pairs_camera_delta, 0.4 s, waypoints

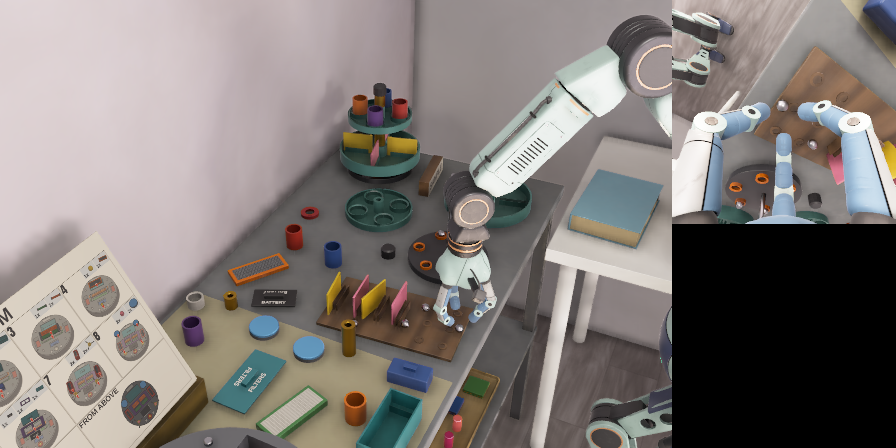R 228 163 1430, 3 81 58, -94 -18 30, 34, tips 0 -25 146, 22 13 146, -22 12 147. Base. Camera 1025, -3 -81 -58

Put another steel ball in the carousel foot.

position x=+0 y=+3 z=+3 rotation rx=+0.0 ry=-0.1 rz=+0.1 grip=+1 thumb thumb_x=+0 thumb_y=+0 thumb_z=+0 index index_x=+0 index_y=+0 index_z=+0 middle middle_x=+0 middle_y=+0 middle_z=+0
